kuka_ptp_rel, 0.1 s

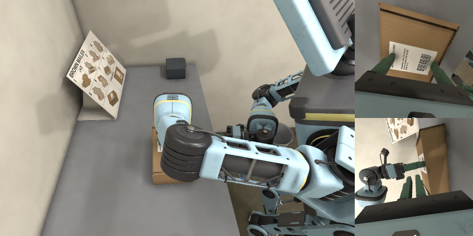R joints 68 6 -95 115 -41 -83 -12, 407 129 122, 91 41 -9, -7 -5 -100, 10. L joints 130 32 -121 96 -80 66 5, 527 182 87, 1 1 -100, -80 -59 -2, 95. Torso joints 419. Base. Camera 219 653 801, 36 -59 -72, -85 -52 0

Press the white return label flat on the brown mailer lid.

R: PTP_REL {A1 -0.23, A2 -0.51, A3 1.08, A4 3.58, A5 2.52, A6 -3.31, A7 -3.40}
R: GRIP(50.1)
L: PTP_REL {A1 1.67, A2 0.82, A3 0.93, A4 0.78, A5 1.14, A6 1.82, A7 -0.26}
L: GRIP(94.5)
